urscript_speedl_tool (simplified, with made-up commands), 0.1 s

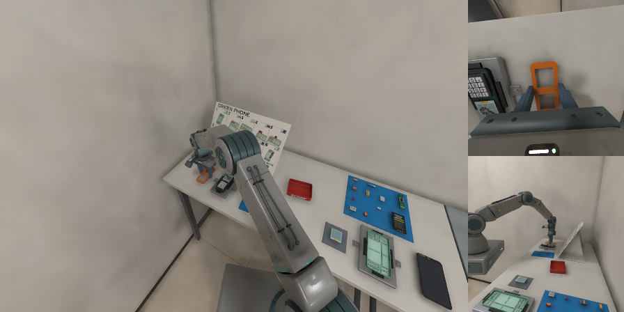R -145 699 599, 0 100 1, -86 0 51, 49. Base. Camera 718, 0 69 72, 100 0 0

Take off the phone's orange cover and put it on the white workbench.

speedl(in_tool([0.001, 0.000, 0.007, 0.00, 0.00, 0.00]), a=5)
rq_move(155)
set_base([0.000, 0.000, 0.00])
